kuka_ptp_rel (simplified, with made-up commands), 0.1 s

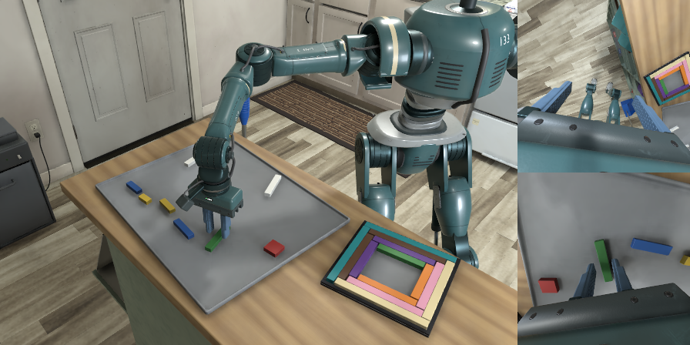R joints 44 91 -58 71 -85 77 15, 332 -661 897, 0 0 -100, -58 -81 0, 30. L joints 125 17 -105 71 -57 97 -128, 497 79 1182, 0 0 -100, 0 -100 0, 110. Torso joints 397. Base. Camera 1083 -678 1602, -80 12 -59, 15 99 0

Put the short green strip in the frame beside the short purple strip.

R: PTP_REL {A1 -0.35, A2 -0.14, A3 -0.29, A4 -0.17, A5 0.18, A6 -0.62, A7 -0.12}
